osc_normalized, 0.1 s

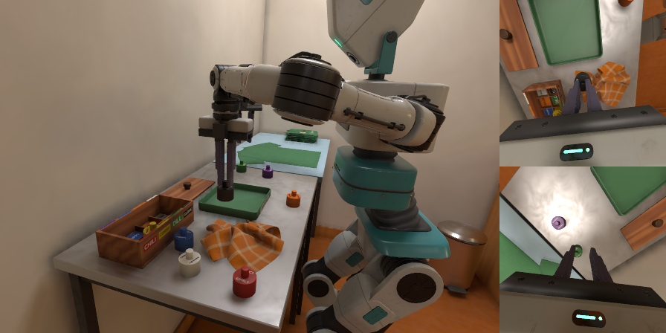R 476 -226 158, 0 0 -100, 84 54 0, 35. L 458 187 135, -1 0 -100, -98 18 1, 15. Base. Camera 310 847 396, 12 -94 -31, -99 -14 4

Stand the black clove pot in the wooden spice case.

[0.000, 0.000, 0.000, 0.000, 0.000, 0.000, 0.45, 0.140, 0.026, 0.002, 0.000, 0.000, 0.000, 0.99, 0.000, 0.000, 0.000]
